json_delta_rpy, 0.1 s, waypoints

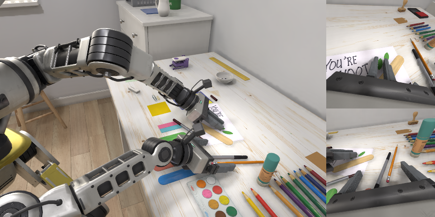R 574 285 20, 59 67 -45, 78 -62 9, 110. L 555 426 18, 80 14 -58, 17 -99 0, 15. Camera 607 -163 488, -34 74 -58, 91 41 -1

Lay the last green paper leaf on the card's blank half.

{"right": {"position": {"x": 0.6, "y": -0.7, "z": -2.9}, "rotation": {"roll": -0.8, "pitch": -0.7, "yaw": 0.0}}, "left": {"position": {"x": -0.1, "y": 0.6, "z": -0.6}, "rotation": {"roll": 0.0, "pitch": 0.0, "yaw": 0.2}, "grip": 0.13}}
